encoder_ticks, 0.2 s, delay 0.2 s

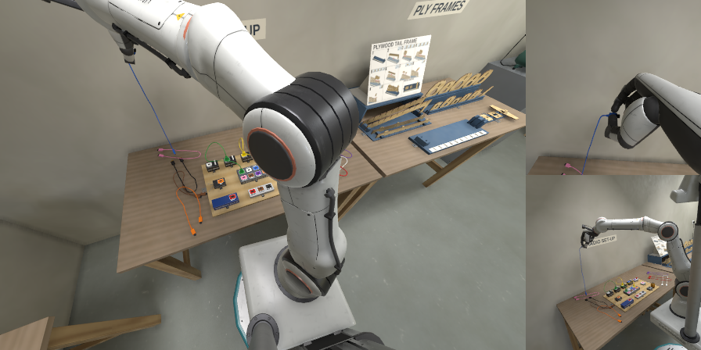R joints -34 12 74 157 -43 -104, 719 378 494, 42 36 -84, 91 -17 38, 0, tips 24 52 154, 27 81 156, 9 64 89, -14 61 79, -31 59 72. Torso joints 508. Base. Camera 12 140 714, 57 -15 -81, -25 -97 0
1663,2180,2894,3831,1564,861,0,24,52,154,27,81,156,9,64,89,-14,61,79,-31,59,72,508,0,0,2048

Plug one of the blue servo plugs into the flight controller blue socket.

1663,2180,2894,3831,1564,861,0,25,59,151,28,73,152,9,64,89,-14,61,79,-31,59,72,508,0,0,2048
